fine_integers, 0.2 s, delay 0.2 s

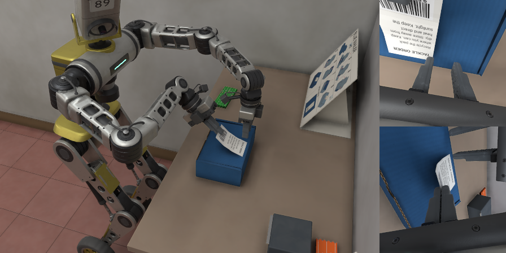R 494 -15 137, 70 7 -71, 70 8 71, 0. L 573 50 114, 0 0 -100, -10 100 0, 30. Base. Camera 833 -992 985, -32 71 -63, 91 41 -1
49393,-1523,13670,16677,18675,7699,7,57302,5035,11373,1522,-31345,10,3008,0,0,0

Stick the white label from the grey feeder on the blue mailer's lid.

48329,-1635,11232,16688,18666,7691,0,56578,-696,8993,1621,-31364,33,3008,2,13,5
